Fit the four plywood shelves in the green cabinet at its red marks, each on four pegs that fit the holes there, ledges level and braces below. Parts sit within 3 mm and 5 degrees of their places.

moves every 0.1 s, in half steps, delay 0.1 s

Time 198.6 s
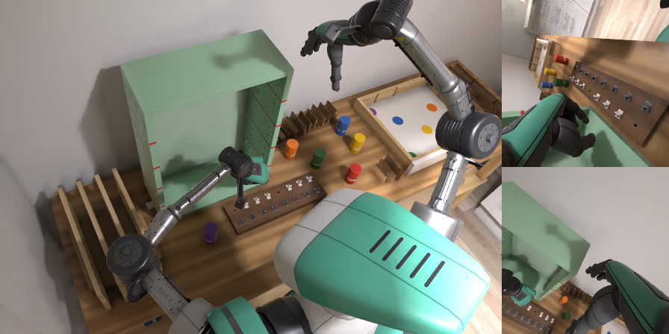C554 R552642424500600500453501588096t515488623i521606624m504606625r487607622l472604602e629648390 L523754420473591531405480476009t515470624i515435626m506456574r490460566l478461560e461710336

L514504497483478475500
L516506498483478475500
L517506499483478475500
L515510503483480475500
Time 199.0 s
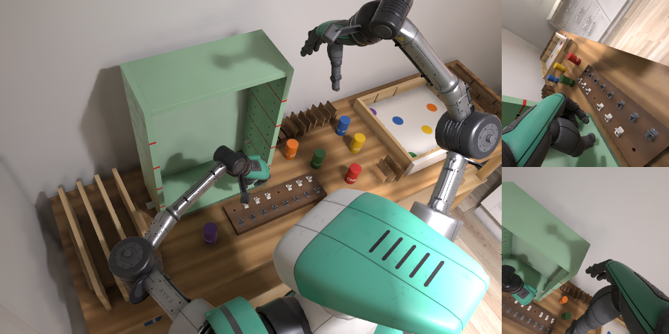C554 R552642424500600500453500588096t515488623i521606624m504606625r487607622l472604602e629648390 L527756419488598515408495462009t515470624i515435626m506456574r490460566l478461560e462714337

L515512503482480476500
L515518503484482480500
L513526502488486485500
L510532499494492491500
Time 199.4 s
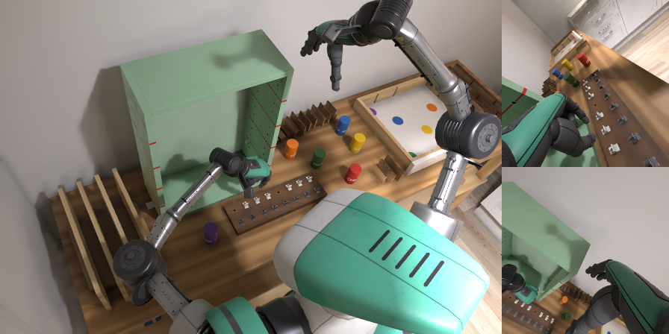C554 R552642424500600500453501588096t515488623i521606624m504606625r487607622l472604602e629648390 L531759419503600502414504449009t515470624i515435626m506456574r490460566l478461560e463718337

L505530496
L502520497502502501500
L501510498
hold
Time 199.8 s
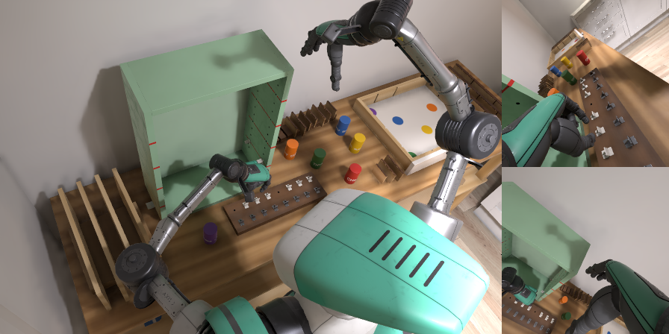C554 R552642424500600500453501588096t515488623i521606624m504606625r487607622l472604602e629648390 L532765418505600501415505448009t515470624i515435626m506456574r490460566l478461560e464722336

hold
hold
L502512497
L504526493499500502500e499504497
L504530493e499504497
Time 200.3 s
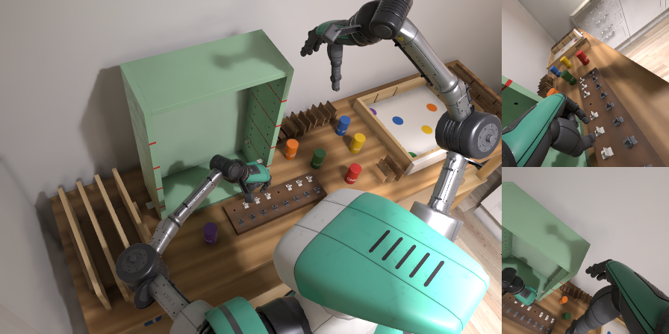C554 R552642424500600500453501588096t515488623i521606624m504606625r487607622l472604602e629648390 L532766418505600501415505448009t515470624i515435626m506456574r490460566l478461560e464722336

L503522495
L502514494
L501508496
hold
